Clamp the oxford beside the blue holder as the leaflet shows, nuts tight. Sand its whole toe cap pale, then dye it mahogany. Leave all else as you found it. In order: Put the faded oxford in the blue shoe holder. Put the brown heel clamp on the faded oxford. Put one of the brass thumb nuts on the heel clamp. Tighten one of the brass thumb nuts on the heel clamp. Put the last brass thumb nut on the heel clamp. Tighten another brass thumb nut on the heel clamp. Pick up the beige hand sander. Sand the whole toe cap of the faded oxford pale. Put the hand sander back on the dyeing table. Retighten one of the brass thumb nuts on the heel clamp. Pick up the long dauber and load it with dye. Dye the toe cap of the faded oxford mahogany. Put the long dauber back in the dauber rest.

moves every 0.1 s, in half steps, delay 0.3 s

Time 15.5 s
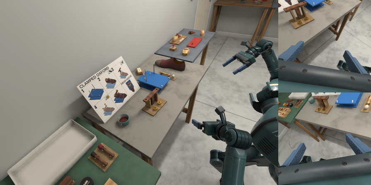C542 R630637449420558487496517598110e718664445 L568649360491560579599512502110e557661260

hold
R500498500 L500496500
R500490500e500490500 L500490500e500490500
R500478500e500478500 L500478500e500478500
R500468500e500466498 L500468500e500468498
R500460500e500458498 L500460500e500460500
R500452500e500454502 L500452500e500454502
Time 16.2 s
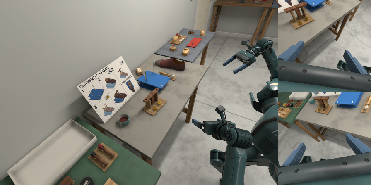C542 R630634449420558487496517598110e718662445 L568647360491560579599512502110e557658260

R500448500e497452506 L500448500e497450504
R500452500e497454506 L500452500e498454502
R500462500e500462502 L500462500e500462500
R500464500e500466500 L500466500e500464500
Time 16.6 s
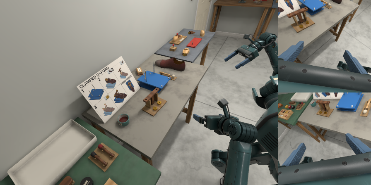C542 R630626449420558487496517598110e718655446 L568638360491560579599512502110e557651260

R500466500e500466498 L500466500e500466500
R500462500e500462500 L500460500e500462500
R500462500e500462500 L500460500e500462500
R500462500e500462500 L500464500e500462498
